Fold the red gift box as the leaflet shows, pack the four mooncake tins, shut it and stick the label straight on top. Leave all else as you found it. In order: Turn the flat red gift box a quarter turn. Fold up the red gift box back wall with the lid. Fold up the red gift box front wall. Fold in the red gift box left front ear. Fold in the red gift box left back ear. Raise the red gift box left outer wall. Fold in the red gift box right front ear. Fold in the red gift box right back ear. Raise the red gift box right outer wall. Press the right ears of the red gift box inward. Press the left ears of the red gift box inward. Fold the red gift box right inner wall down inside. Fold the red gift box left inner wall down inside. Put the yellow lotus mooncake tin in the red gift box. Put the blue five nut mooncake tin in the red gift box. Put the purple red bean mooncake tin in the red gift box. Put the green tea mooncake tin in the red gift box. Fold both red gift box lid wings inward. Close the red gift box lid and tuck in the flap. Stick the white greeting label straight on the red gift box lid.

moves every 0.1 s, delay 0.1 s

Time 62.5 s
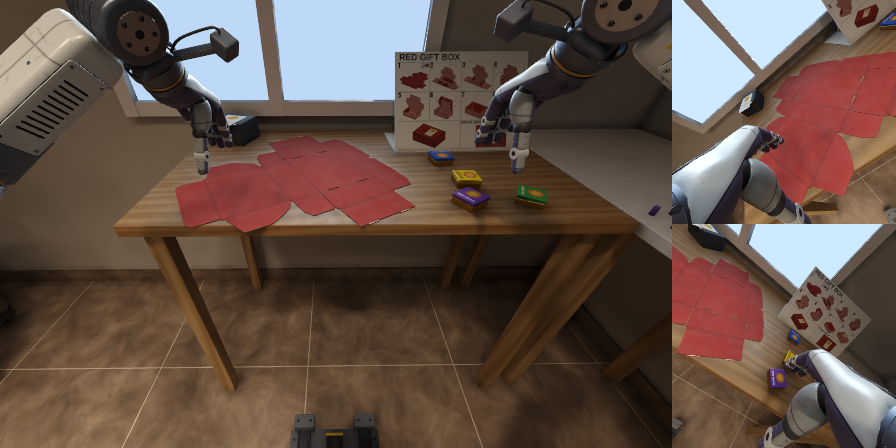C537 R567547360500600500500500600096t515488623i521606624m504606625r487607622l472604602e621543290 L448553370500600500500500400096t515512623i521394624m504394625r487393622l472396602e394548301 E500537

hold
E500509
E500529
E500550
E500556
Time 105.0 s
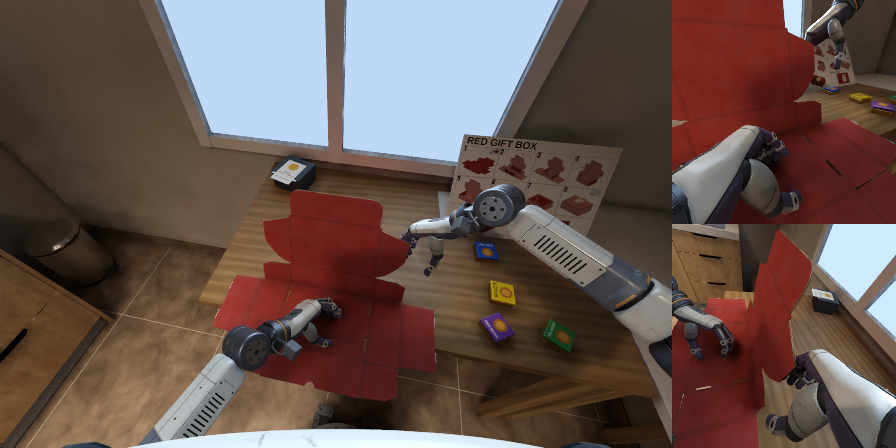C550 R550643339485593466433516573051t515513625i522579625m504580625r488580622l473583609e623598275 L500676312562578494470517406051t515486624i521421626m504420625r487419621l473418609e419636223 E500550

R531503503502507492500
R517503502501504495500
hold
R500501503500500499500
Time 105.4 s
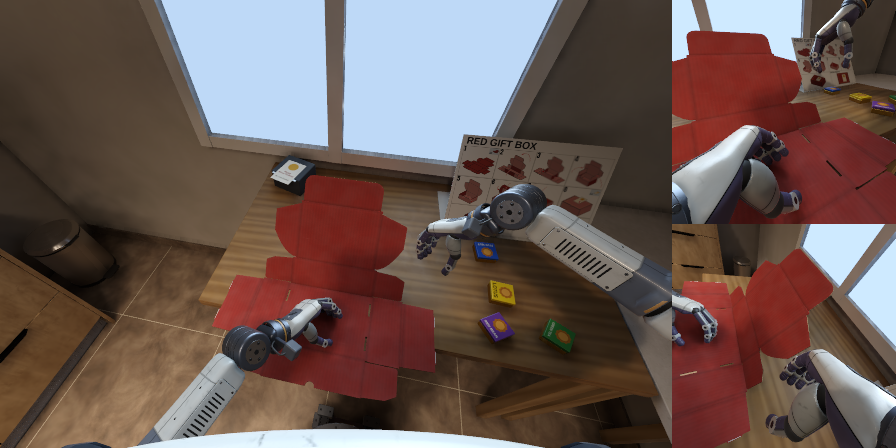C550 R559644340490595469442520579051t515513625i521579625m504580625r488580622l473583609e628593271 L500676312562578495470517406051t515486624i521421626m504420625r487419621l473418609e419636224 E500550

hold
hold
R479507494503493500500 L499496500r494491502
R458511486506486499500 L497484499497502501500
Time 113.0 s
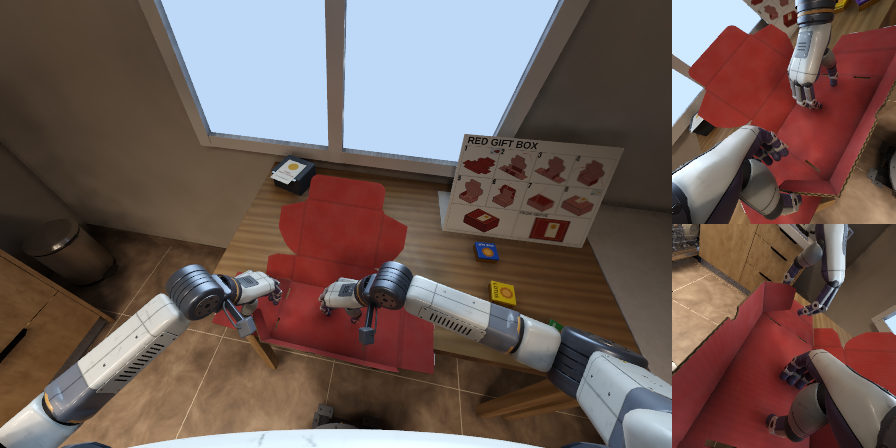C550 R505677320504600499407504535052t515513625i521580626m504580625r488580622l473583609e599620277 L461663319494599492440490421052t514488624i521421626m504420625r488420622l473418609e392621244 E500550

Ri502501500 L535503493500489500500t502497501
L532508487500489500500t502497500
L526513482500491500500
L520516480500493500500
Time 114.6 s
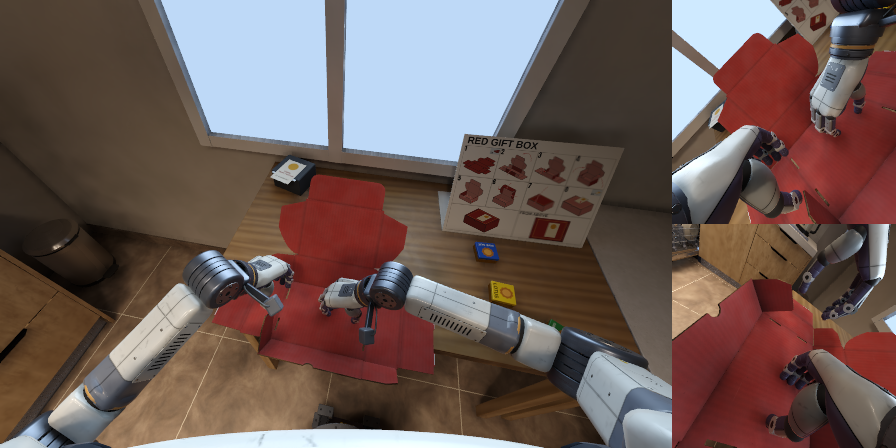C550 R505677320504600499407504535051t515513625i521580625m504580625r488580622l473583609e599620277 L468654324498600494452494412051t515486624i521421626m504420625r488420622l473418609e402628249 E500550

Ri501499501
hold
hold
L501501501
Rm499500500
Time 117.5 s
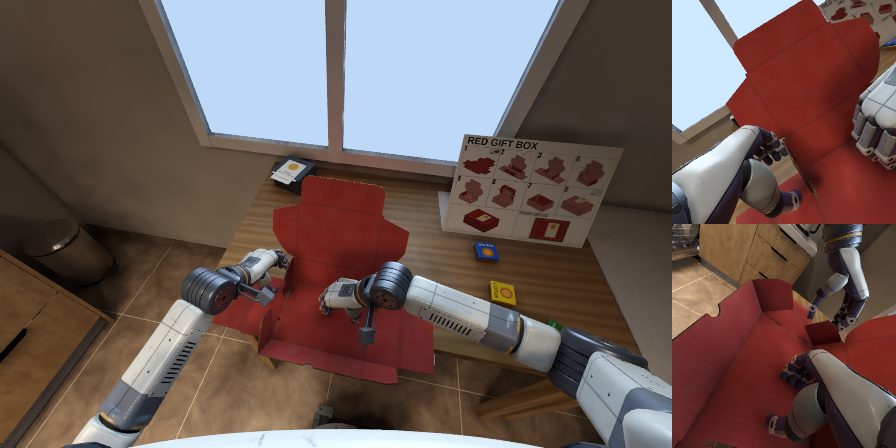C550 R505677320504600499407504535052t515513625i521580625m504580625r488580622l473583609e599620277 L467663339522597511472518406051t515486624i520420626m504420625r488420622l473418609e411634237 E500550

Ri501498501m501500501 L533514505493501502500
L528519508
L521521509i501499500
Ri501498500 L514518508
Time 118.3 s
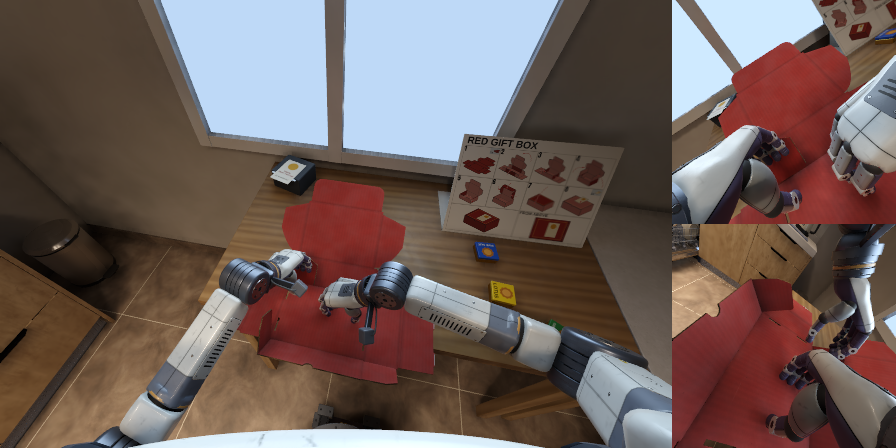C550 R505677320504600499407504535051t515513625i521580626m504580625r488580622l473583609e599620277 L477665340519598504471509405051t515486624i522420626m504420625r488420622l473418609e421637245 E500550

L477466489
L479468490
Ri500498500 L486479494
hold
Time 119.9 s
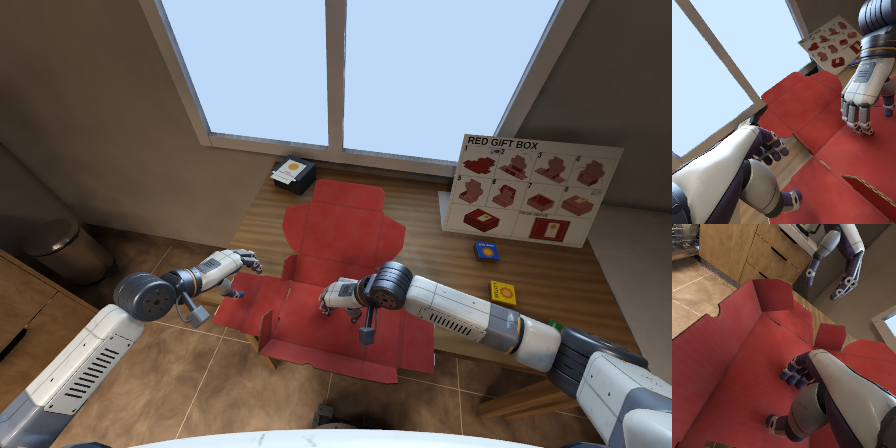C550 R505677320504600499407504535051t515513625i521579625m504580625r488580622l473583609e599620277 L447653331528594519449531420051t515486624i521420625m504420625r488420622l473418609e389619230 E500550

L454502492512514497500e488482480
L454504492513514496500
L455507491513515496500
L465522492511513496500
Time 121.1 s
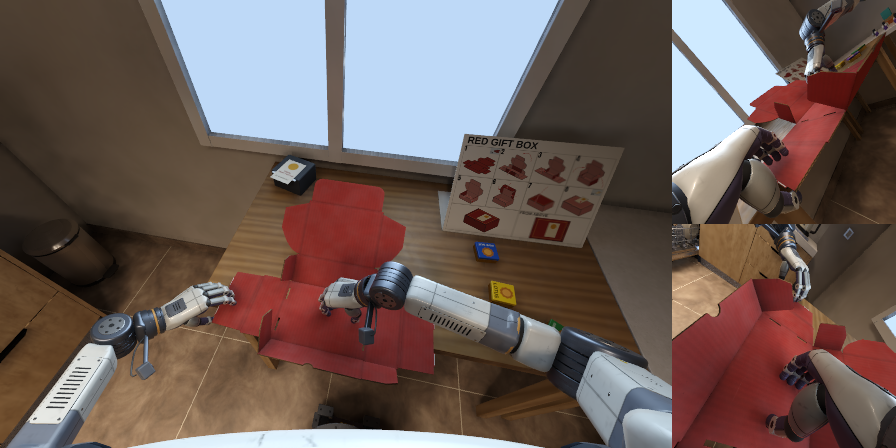C550 R505677320504600499407504535051t515513625i521580625m504580625r488580622l473583609e599620277 L430677324541586531431551449052t514488624i521420625m504420625r488420622l473418609e395623224 E500550

L519458502496509505500
L521455503496510506500t503495500
Rm500501500 L524456503496510507500t503494500
L529459501496511507500t503494500
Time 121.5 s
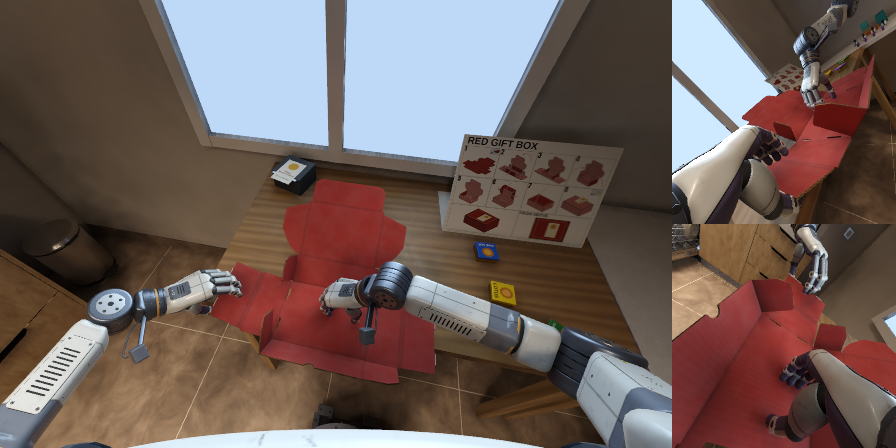C550 R505677320504600499407504535050t515513625i520578626m504579625r488580622l473583609e599620277 L436663325538590523422544455054t514489624i521420625m504420625r488420622l473418609e388617226 E500550

Ri501501501 L532463500496511507500t502495500
Ri501501500m500501500 L535468498496511507500
L539472498496510508500t500496500
Ri501502500 L542480497497510508500t500497500
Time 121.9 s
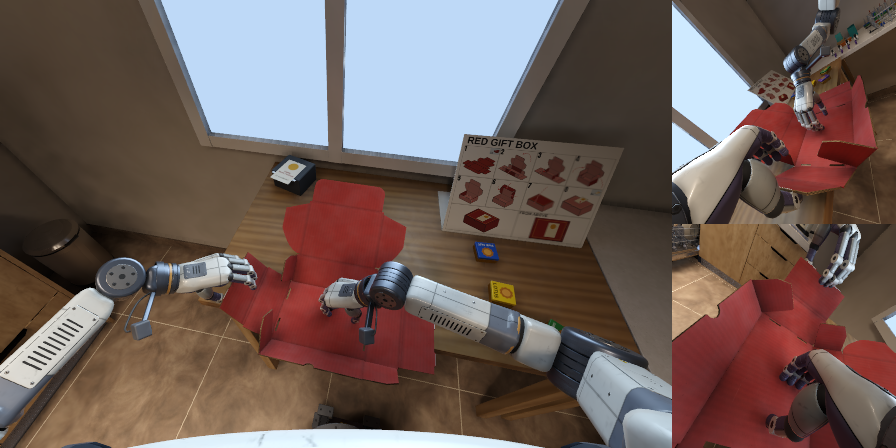C550 R505677320504600499407504535051t515513625i521579625m504580625r488580622l473583609e599620277 L448650324531594513413534465050t516486624i521420625m504420625r488420622l473418609e381611235 E500550

L545486496497511508500
Ri502502501 L547493495498511508500
L549500495498511508500t500498500
L547507494498508506500t499499500
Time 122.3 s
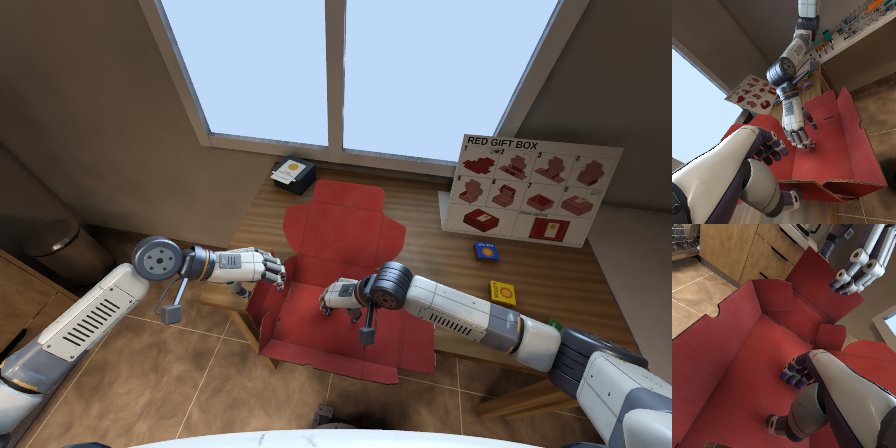C550 R505677320504600499407504535051t515513625i521579625m504580625r488580622l473583609e599620277 L465645321521597506405522477049t516485624i521420625m504420625r488420622l473418609e383613249 E500550

Ri501502501 L545511493499506504500
L519505497500501500500
Ri501503500 L489496502501498498500
L465491506501495496500t499500500
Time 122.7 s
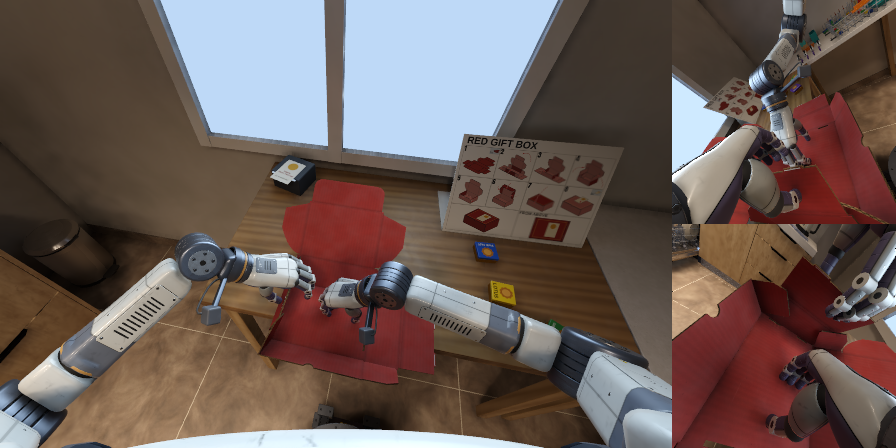C550 R505677320504600499407504535051t515513625i521579626m504580625r488580622l473583609e599620277 L477647319517598504403518482049t515485624i521420625m504420625r488420622l473418609e391619257 E500550

L458492507501494495500t500501500
L458496507501492494500
L458500507501492493500t501500500
Ri500503501 L458497506501492494500
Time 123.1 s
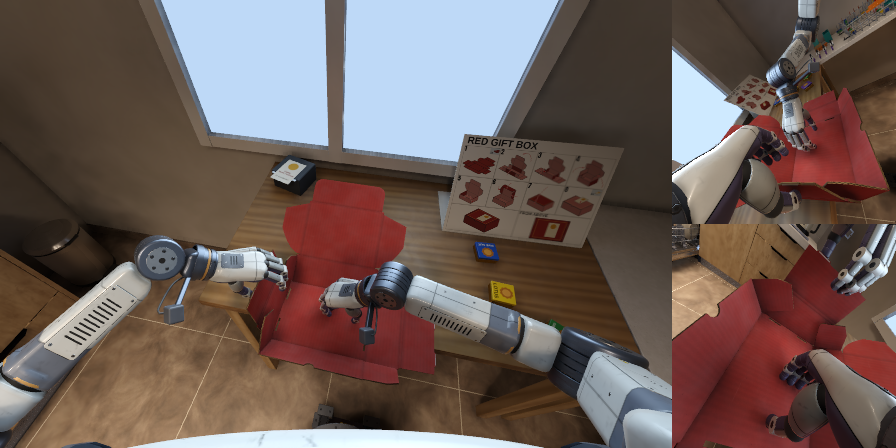C550 R505677320504600499407504535051t515513625i521579625m504580625r488580622l473583609e599620277 L460645322525597508407526473050t514486624i521420625m504420625r488420622l473418609e381611247 E500550

L457491506502492494500t501500500
L458482507502493495500
L461476507501495496500
L472480506500497498500
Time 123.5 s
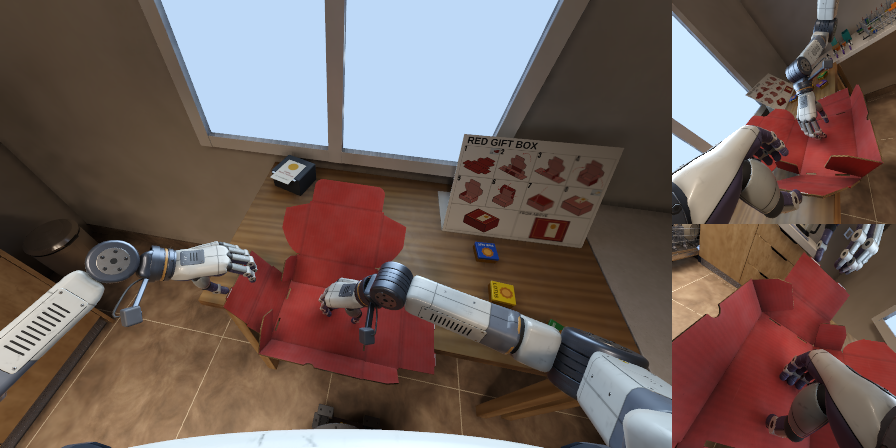C550 R506677320504600499407504535051t515513625i521579625m504580625r488580622l473583609e599620277 L444638325531594512412533466050t515486624i521420625m504420625r488420622l473418609e375603239 E500550

hold
Ri501503501
hold
hold
R504497495499502498500 L518509501499505505500
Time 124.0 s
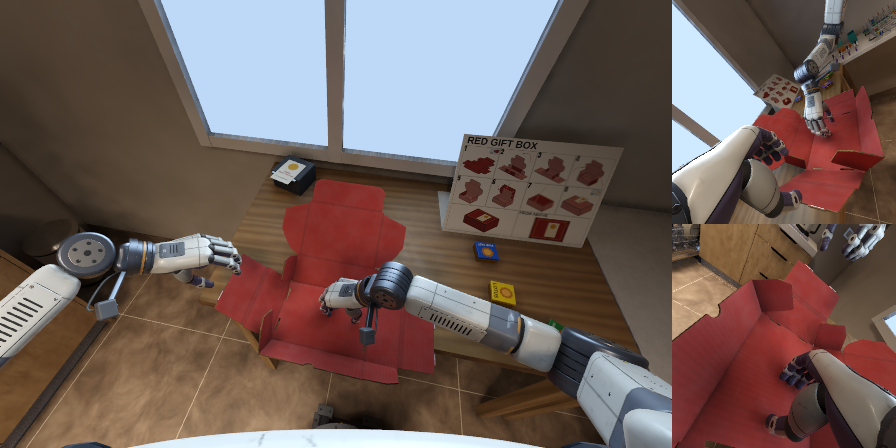C550 R505677320504600499407504535051t515513625i521579626m504580625r488580622l473583609e599620277 L441636325531594513413534465050t515486624i521420625m504420625r488420622l473418609e374601238 E500550

R506486490501505500500 L536517501499510510500
R512479480503510503500i501502500 L549521501498514513500
R519479472506514506500i500499499 L551521500498514514500
R524483463507516508500i499498499 L551521499498513514500
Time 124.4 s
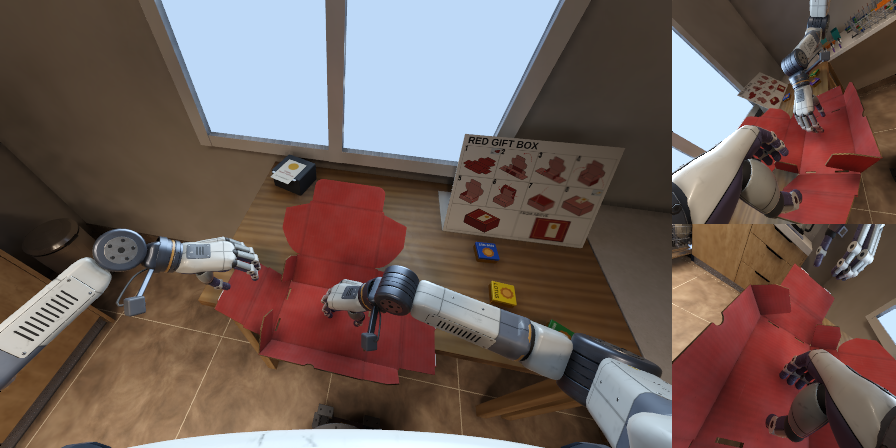C550 R509672315502600501410502543053t515513625i522583626m504580625r488580622l473583609e606619268 L454642325521598507405522476050t515486624i521420625m504420625r488420622l473418609e380608251 E500550

R523484461507517509500 L551521498498513514500
R523484461507517508500 L551522499498513513500e542525542
R522484462507518508500i500499500 L550524500498513513500
R523484463507518508500 L543531501498511511500
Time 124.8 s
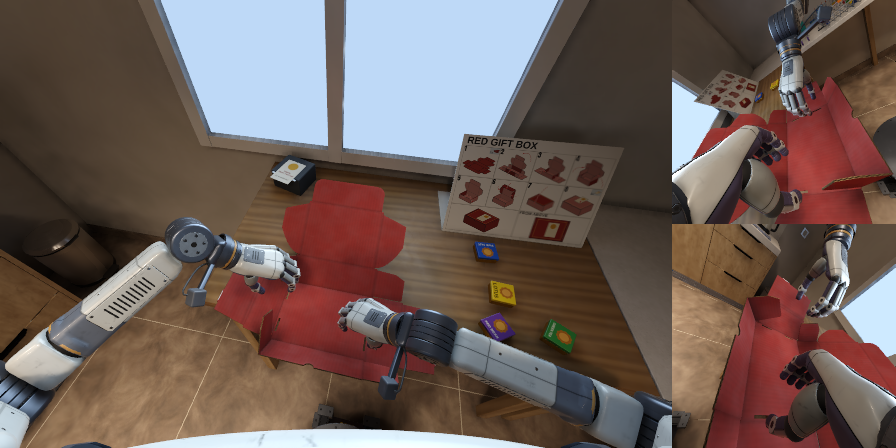C550 R516666303493599510421489560052t515513625i521581625m504580625r488580622l473583609e615619251 L470649325505600503401506491050t515486624i521420625m504420625r488420622l473418609e390615264 E500550

R523485462507517509500e517481432 L533539500498509509500
R522486462507517508500e513477431 L518547499499505505500
R520489463507516508500 L507548499
R516505471506513506500 L500540499
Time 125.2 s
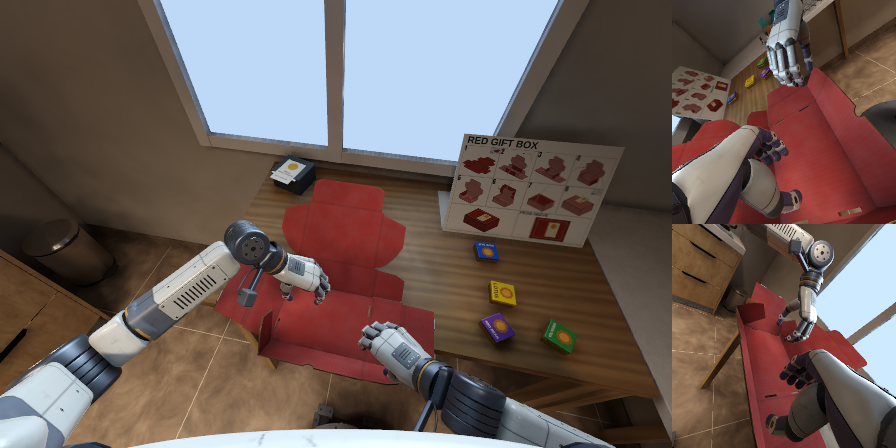C550 R524660289485597521439474575052t515513625i521580625m504580625r488580622l473583609e621612225 L483663325493600500400493503050t515486624i521420625m504420625r488420622l473418609e404621273 E500550

R510523482505509504500 L499528500
R502533500502505502500 L500520500
R497527516 L501517501
R496508528 L500512501
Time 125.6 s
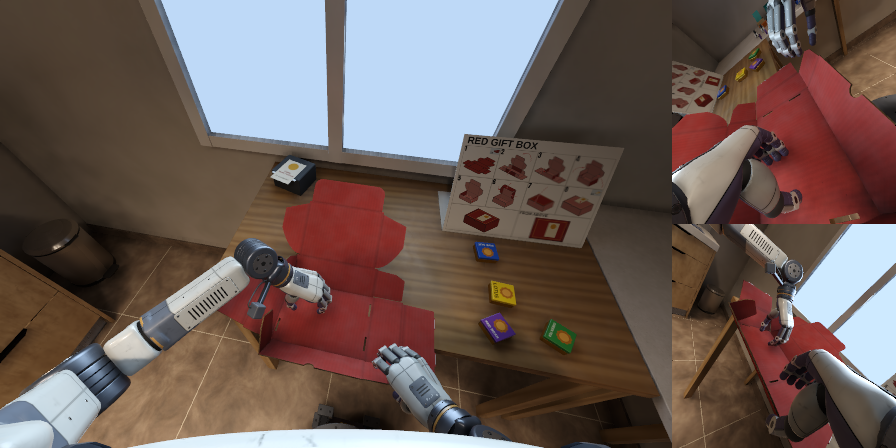C550 R529665282482594529451466580052t515513625i521580625m504580625r488580622l473583609e618609206 L483676325493600500400493503050t515486624i521420625m504420625r488420622l473418609e407624271 E500550

R498491531
R497480531 Li499497501
R493479530500501500500t500501500 L498508500
R485482528500503500500e488520527 L498508500500500502500i499496501
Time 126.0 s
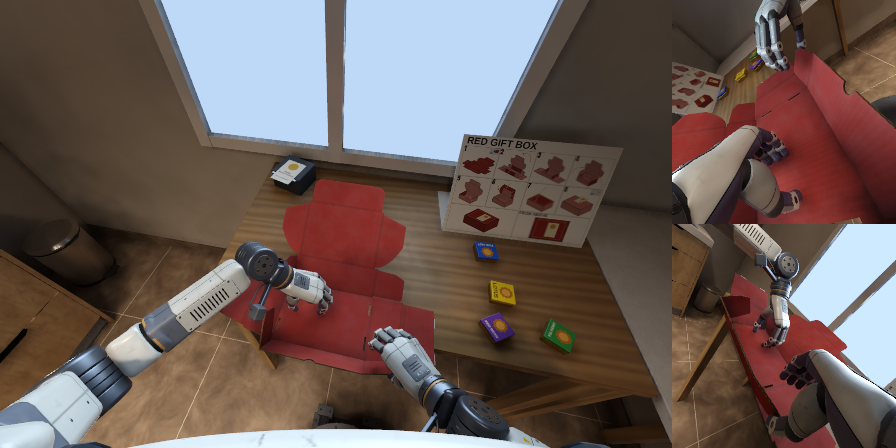C550 R527663294482594529451466580053t515512625i521580625m504580625r488580622l473583609e617615219 L484677325495600500400495503048t515486624i522423625m504422625r488420622l473418609e407624270 E500550

R476487525500506500500e474529520 Lm500497501
R469493521500509500500t500503500 Li499495501
R465498516500511500500 Li499494501
R464504509500511500500t502504500 Li499493501m499496501
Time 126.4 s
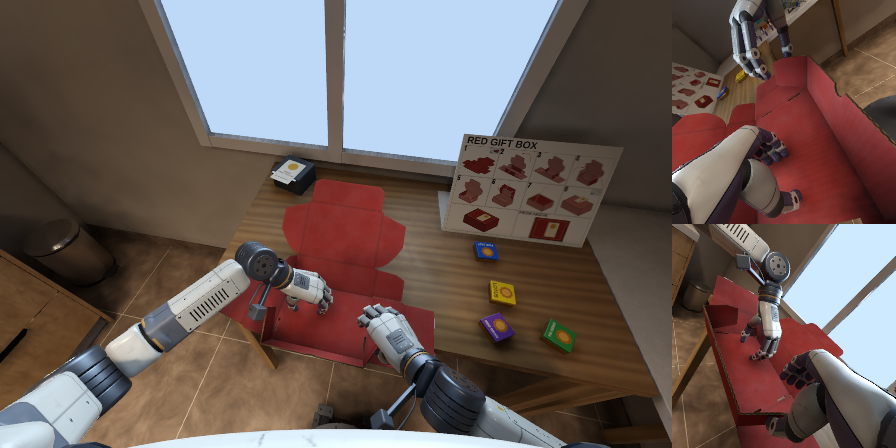C550 R520659302484594531457465584053t514512624i521580625m504580625r488580622l473583609e609623224 L484677325495600501400495504048t515486624i521423625m504422625r488420622l473418609e407624270 E500550

R464510503500511500500
R469516497500509500500 Li499493501
R474519493500507500500 Li499492501
R480520492t502501500e476505488
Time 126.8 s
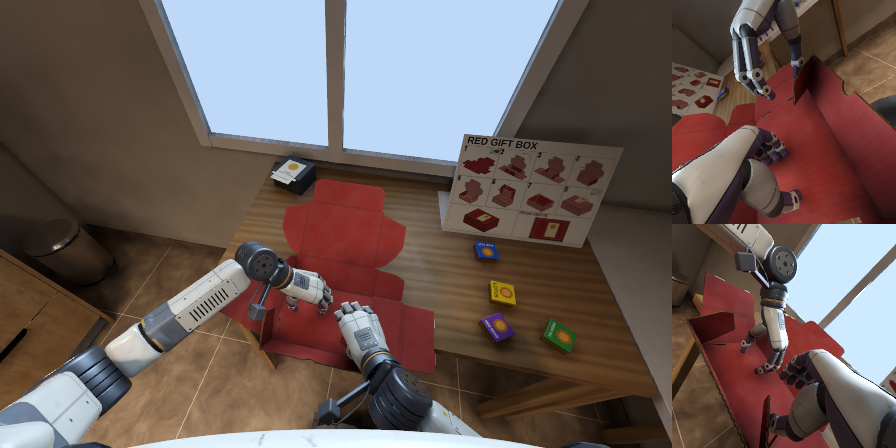C550 R507662303489594533469466589050t514515624i521580625m504580625r488580622l473583609e588634219 L484677325495600501400495504049t515486624i521422625m504421625r488420622l473418609e407624270 E500550

R486517492t502500500 Lm500497501
R500500500500499500500t502499500 Li499492501
R514481508499498500500t502498500 Li499491500
R523468514500497500500t501497500
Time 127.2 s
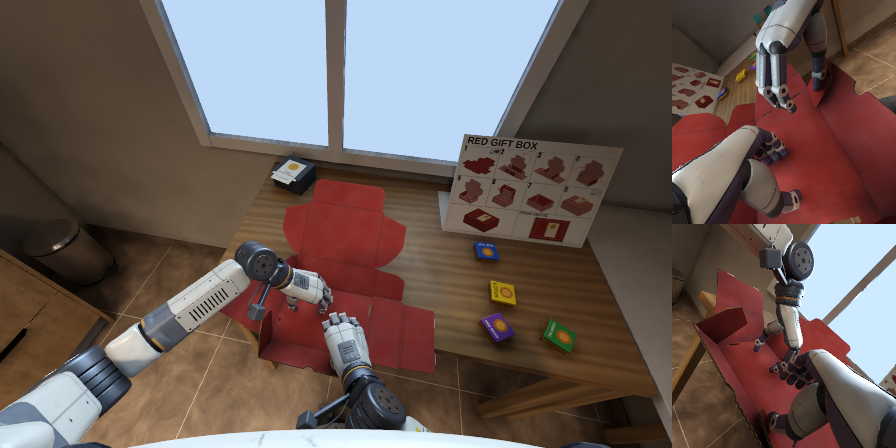C550 R501667301490594533472465589048t515517624i521580625m504580625r488580622l473583609e582635216 L484677325495600501400495504049t515486624i521422625m504420625r488420622l473418609e407624271 E500550

R526466515
R529470517500499501500t499498500
R530474519t499499500e529491520 Li499491501m500497501
R521485514499500501500
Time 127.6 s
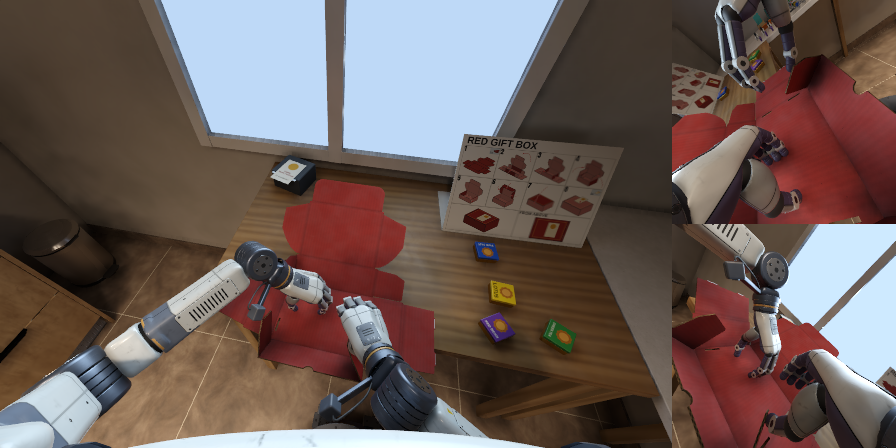C550 R510655306489594533469465589051t516514624i521580625m504580625r488580622l473583609e591633222 L484677325495600501400495504050t515486624i521421625m504420625r488420622l473418609e407624270 E500550

R510494507
hold
hold
Lm501498501
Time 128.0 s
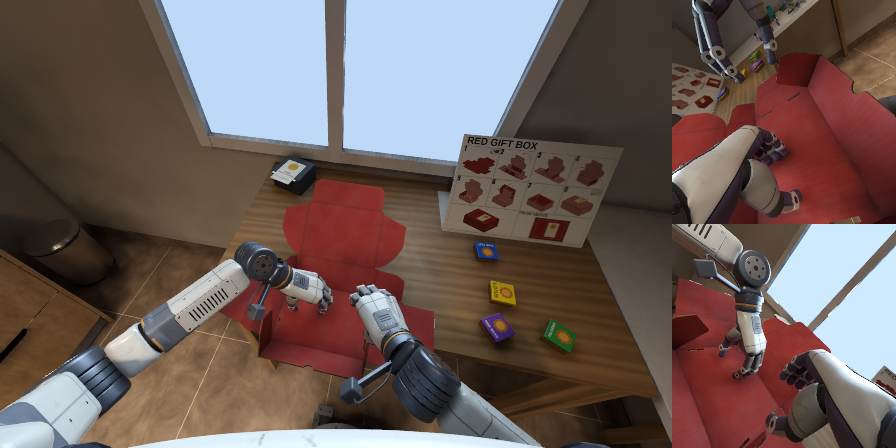C550 R516651309488594532470466589051t515514624i521580625m504580625r488580622l473583609e597631226 L484677325495600501400495504050t515486624i521421626m504419625r488420622l473418609e407624270 E500550

Li500491500
R501501502
R513505511500504501500
R531511522499509503500 Lm500499501
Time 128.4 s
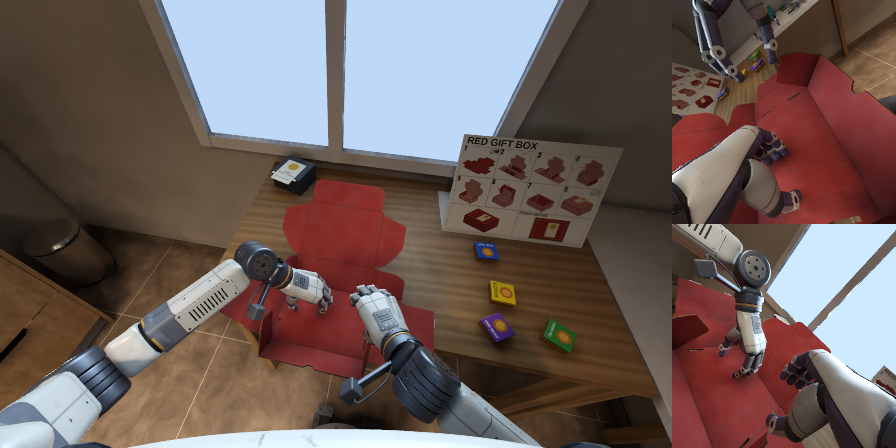C550 R516651309488594532470466589051t515514624i521580625m504580625r488580622l473583609e597631226 L484677325495600501400495504050t515486624i521421626m504419626r488420622l473418609e407624270 E500550

R545516531499513505500 Li499491500m500499500
R550517534499514506500
R550517534499514506500
R548517534499514505500e513493504 Lm500500501
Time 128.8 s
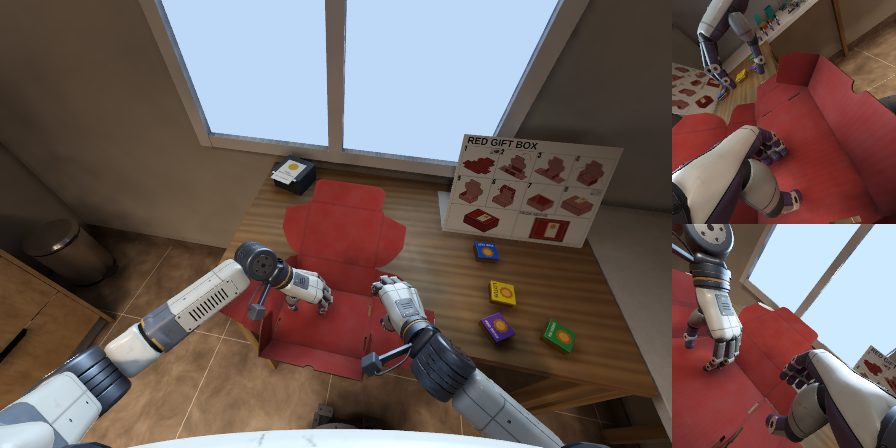C550 R530656318487594533485465592051t515514624i521580625m504580625r488580622l473583609e602628225 L484677325495600501400495504050t515486624i521421625m504419625r488420622l473418609e407624270 E500550

R548518534499514505500
R547519534499514505500 Lm499500501
R538527526499511504500
R525537517499507502500 Li499491500
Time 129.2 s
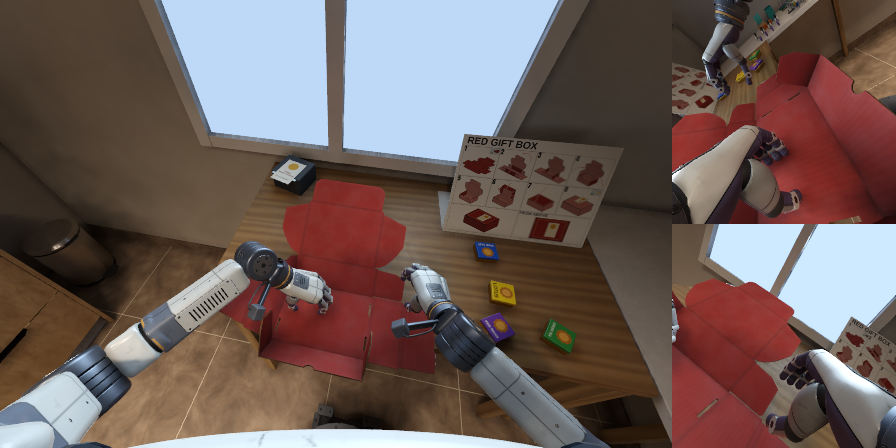C550 R548662331487593534504466594051t515514624i521580625m504580625r488580622l473583609e606626226 L484677325495600501400495504050t515486624i521420625m504420625r488420622l473418609e407624270 E500550

R507542510499504501500
R493538507
R480523505
R473509501
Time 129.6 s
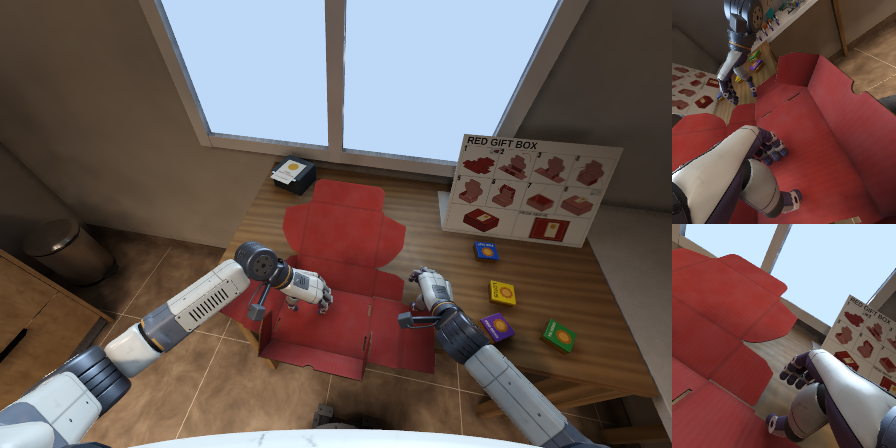C550 R552676336486593535512467594046t514519623i521580625m504580625r488580622l473583609e599631227 L484677325495600501400495504051t515486624i520420625m504420625r488420622l473418609e407624271 E500550

R474497495t503493501e485508498
R480485489t505489502
R480475484t511487502
R476471483t513489502
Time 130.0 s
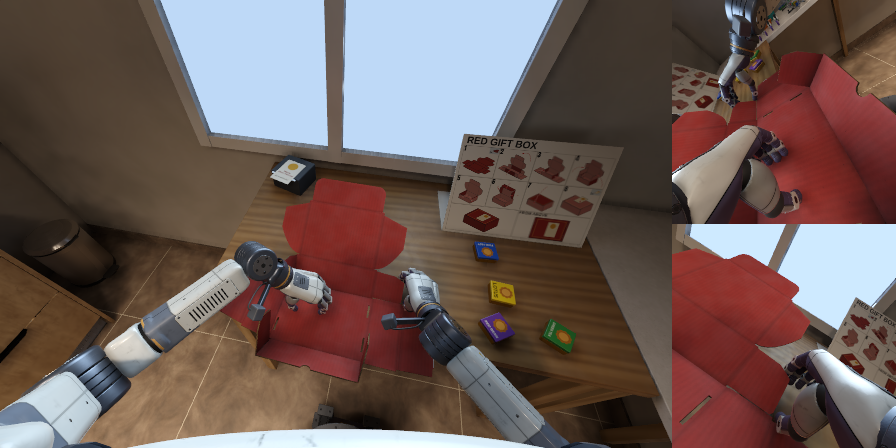C550 R546674334488593534511468594046t505519623i521580625m504580625r488580622l473583609e595632226 L484677325495600501400495504049t515486624i521420625m504422625r488420622l473418609e406624270 E500550

R468474486496500502500t516490502 Lm500496501
R466480494492500502500t506499500 Li500492501
R465487502488500502500t499504500
R465494506486500502500e472513534
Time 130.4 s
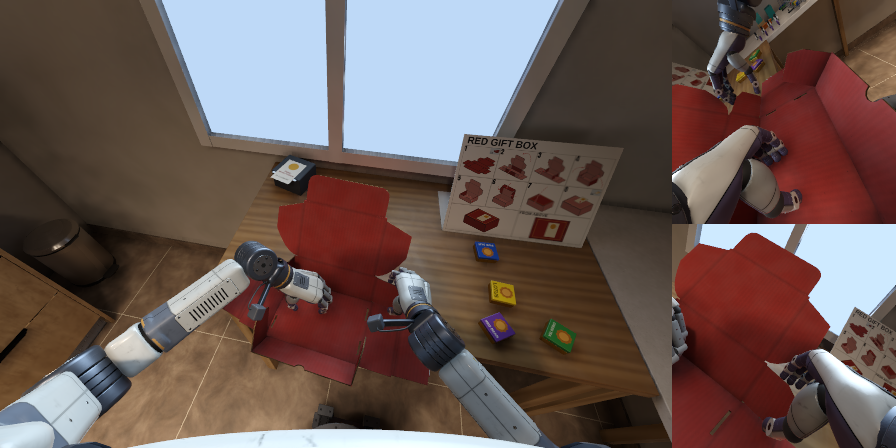C550 R534664329486595528512473596056t519509625i521580625m504580625r488580622l473583609e589635229 L484677325495600501400495503051t515486624i521419625m504421625r488420622l473418609e407624271 E500550

R465501510487500501500t497504500m500499500e470511535 Li501493500m501497500
R464508513488499501500 Li501493500
R466515514t499501500m502494499
R470522512495498502500m503491499 Li500491501m500497501
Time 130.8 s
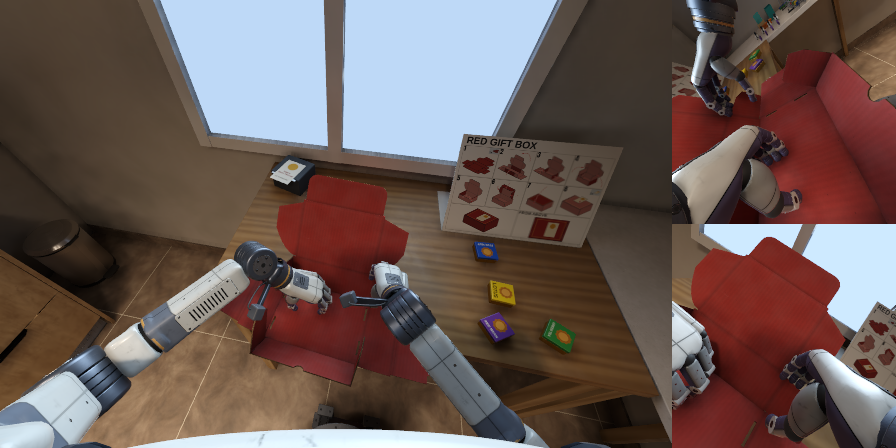C550 R524664332486598515514487598055t516514625i521580625m500586626r487582622l473583609e579639238 L483677325495600501400495503050t515486624i521421625m505420625r488420622l473418609e406624270 E500550

R475528509m504489499r501496500
R480529507m505485499r501493500e494501510 Li499488501m499496501
R489514499m506483499r501490499e505499507
R500492490m506481498r502489499 Li498487501
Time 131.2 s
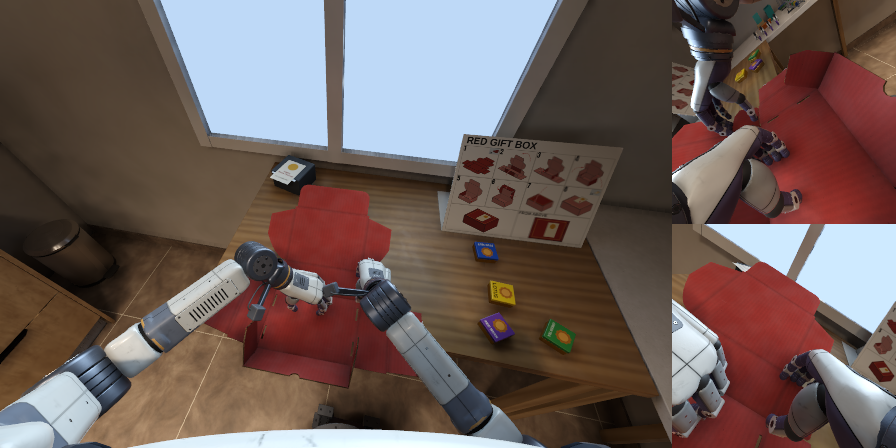C550 R517670337486598513514489598056t515514625i521580625m499589625r487587622l473583609e573640244 L483677325495600500400495504048t515486624i522423625m505421625r488420622l473418609e406624270 E500550

R509474482m505481498r501489499 Li498487500m499497501
R514468480m505482497r501490499
R517467481m503484496 Li498491500
R519466484m500497499r500501500 Li498494500m500501501
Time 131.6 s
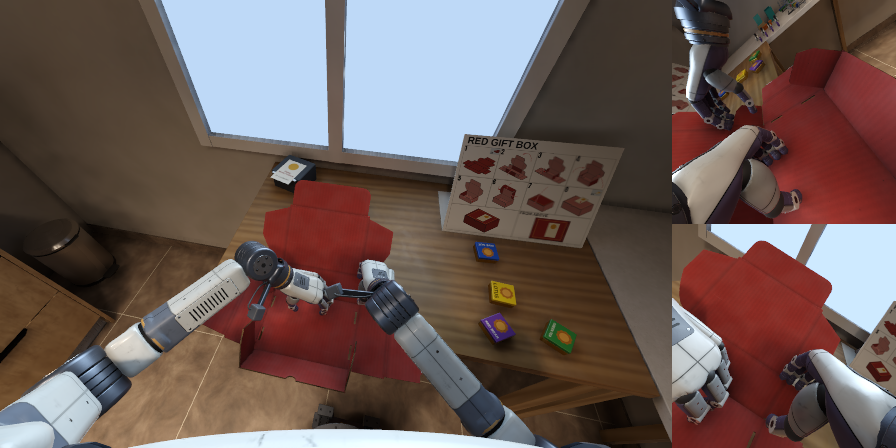C550 R520662332484598512512490599047t515514625i521580625m506571624r488575621l473583609e580639242 L484677325495600501400495504054t515486624i521416625m504417625r488420622l473418609e407624271 E500550

R514476490m499508502r499505501
R507488496m498511502r499506501 Li498495500m500502501
Rm498508501 Li499496500
Li499497501m500502501
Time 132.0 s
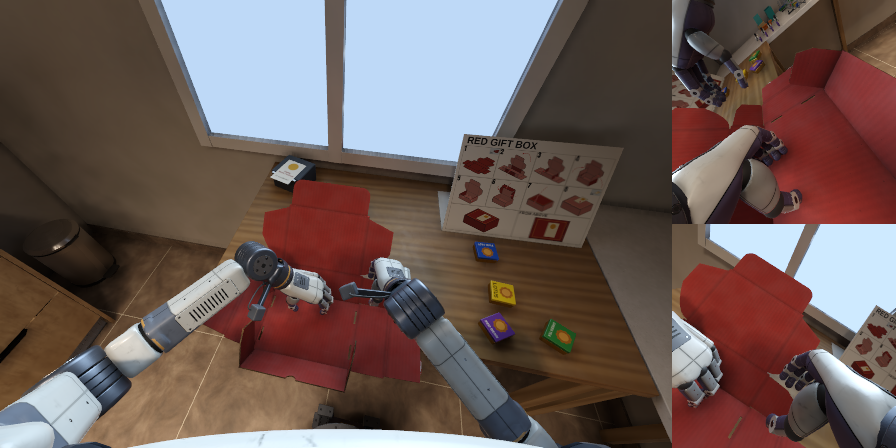C550 R524653328484598511512491599049t515514625i521580625m506576625r488579622l473583609e582638241 L484677325495600501400495504053t515486624i520416625m504418625r488420622l473418609e407624270 E500550

Li500499501
Li500500501
L497509501i500501500m500502500
R500501502 Li500501500
R500501503 Li500502500
Li500503500
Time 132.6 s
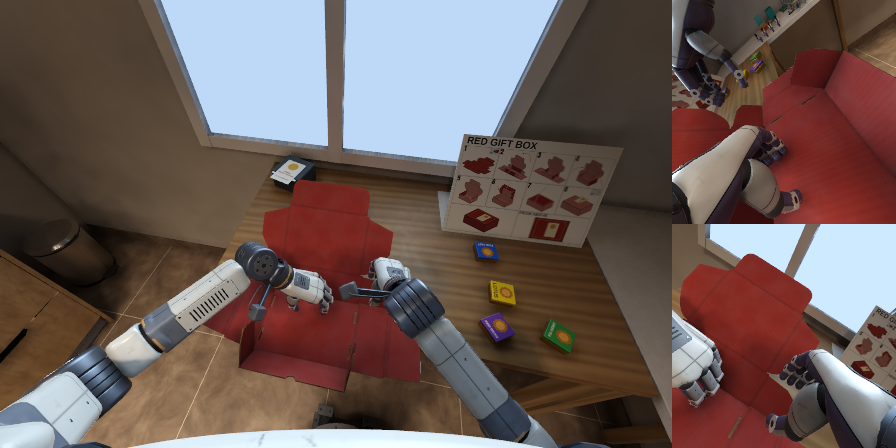C550 R524653328484598511512491599051t515514625i521580625m504579625r487580622l473583609e582638241 L484677325496600501400496504052t515486624i520416626m504420626r488420622l473418609e407624270 E500550

R500501502
Li500504500m500501500
Li500505500
L497508502
L499508507i500506500
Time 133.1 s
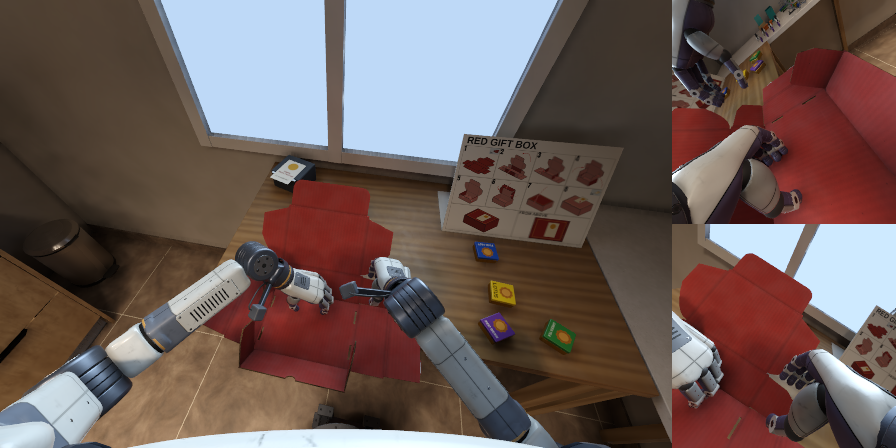C550 R524653328484598511512491599051t515514625i521580625m504579625r487580622l473583609e582638241 L484677325496600501400496504052t515486624i521417626m504421625r488420622l473418609e407624270 E500550

L502508512
L505508516i499506500
L506508518m500498500
L506508518i498502500
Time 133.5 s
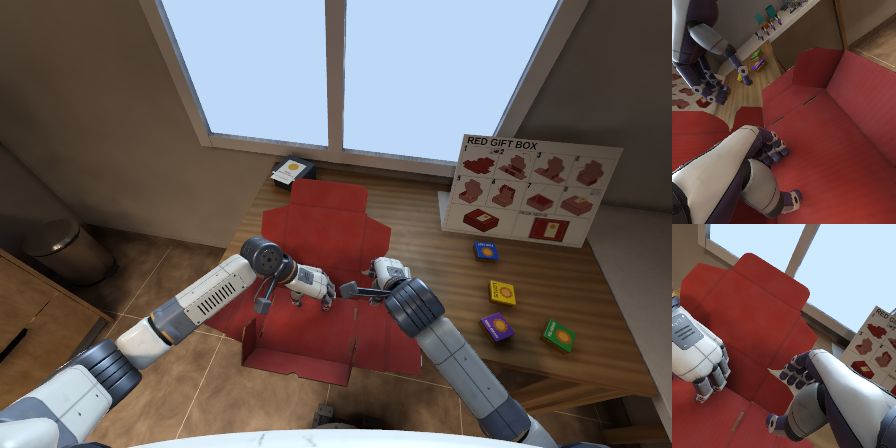C550 R524653328484598511512491599051t515514625i521580625m504579625r487580622l473583609e582638241 L487677329495600500400495504048t515486624i522423625m504423625r488420622l473418609e410624273 E500550

L505508516m499496500
Li498497501
L500508505i498495501m499496501
Li499494501r499498500
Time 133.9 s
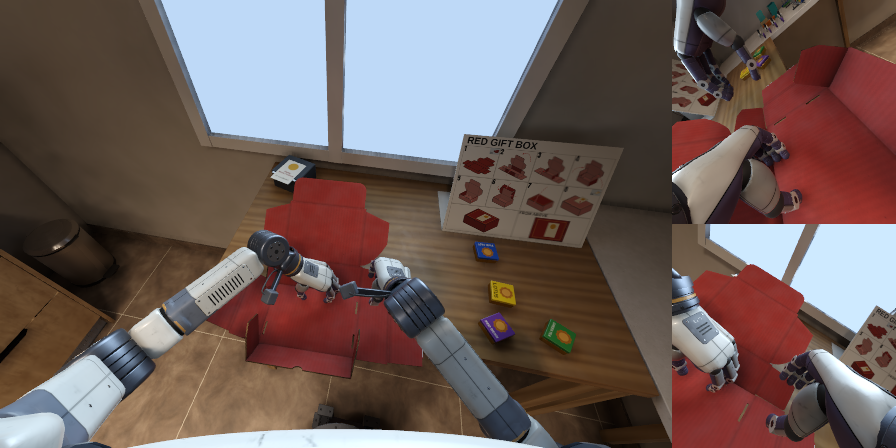C550 R524653328484598511512491599051t515514625i521580625m504579625r487580622l473583609e582638241 L489677333495600500400495504046t515486624i521427625m504421624r488421621l473418609e414624277 E500550

Li499492501m500496501
Li499491501
L492504502i499490501m500496502r499498500
L483500501i499489501
L474499503i499490501
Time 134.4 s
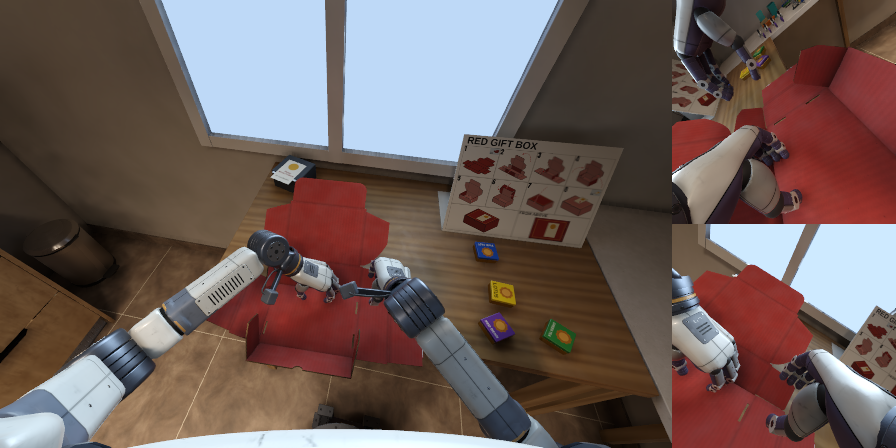C550 R524653328484598511512491599051t515514625i521580625m504579625r487580622l473583609e582638241 L488677333495600501400495504049t515486624i521424625m504419625r487420621l473418609e413624277 E500550

L469500506i500498500
L475500510i501503500m500503500r501501500
L486501514i501505500m500504500
L495500506500499501500m500504500
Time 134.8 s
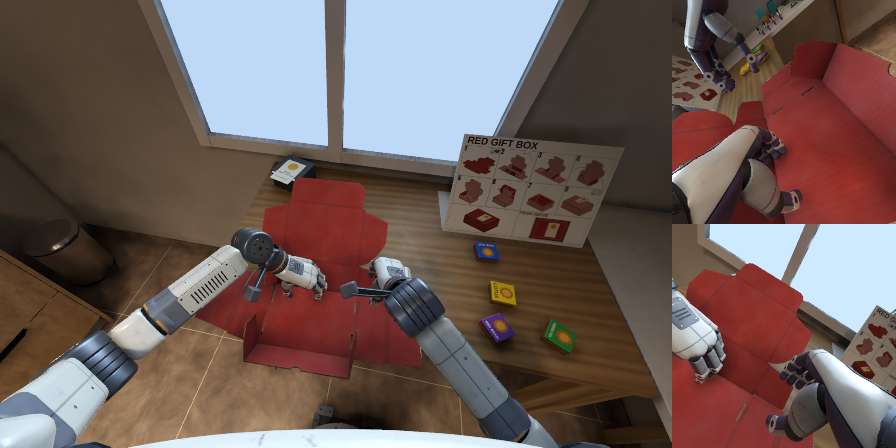C550 R524653328484598511512491599051t515514625i521580625m504579625r487580622l473583609e582638241 L478676335494600501400494504053t515486624i520417626m504417626r487419621l473418609e408622276 E500550

L496498491500498501500
L494498477500497500500m500502499
L493498473500496500500m500500499
L495504479
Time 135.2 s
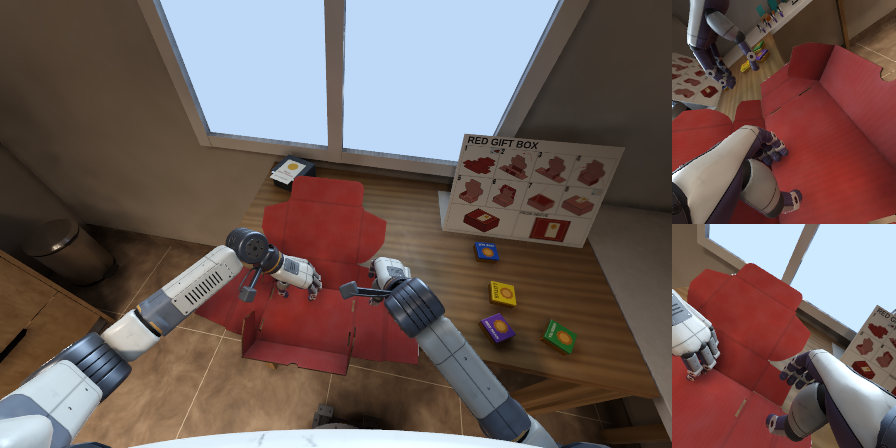C550 R524654327484598511512491599051t515514625i521580625m504579625r487580622l473583609e582638240 L476676332493600500400493501051t515486624i521420626m504420626r488420621l473418609e405621272 E500550

L497510489
L500511498
L499509500
Li500498500
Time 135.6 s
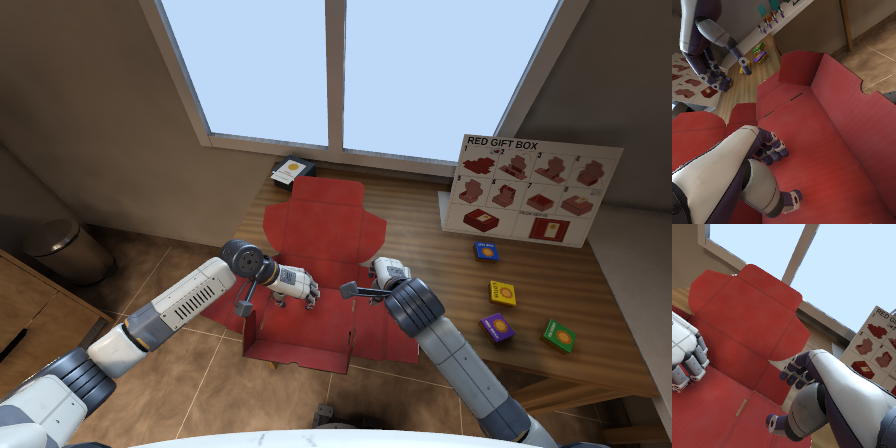C550 R524653328484598511512491599051t515514625i521580625m504579625r487580622l473583609e582638241 L476677328494600501400494499050t515486624i521422625m504420625r488420621l473418609e402622269 E500550

Li500497500
hold
R505502504 Li500496501
R522509515501498500500e522493503
